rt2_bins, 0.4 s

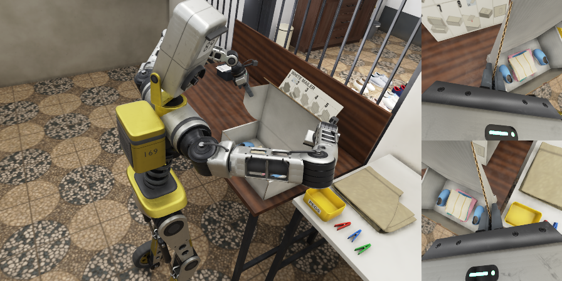R 573 -217 1057, 46 34 -82, 59 -81 -1, 3. L 578 232 1056, 45 -35 -82, -61 -80 1, 2. Base. Camera -298 -746 1824, 43 63 -64, 86 -50 8

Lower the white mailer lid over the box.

0 121 143 128 127 129 75 245 120 114 128 128 129 182 245 128 128 128
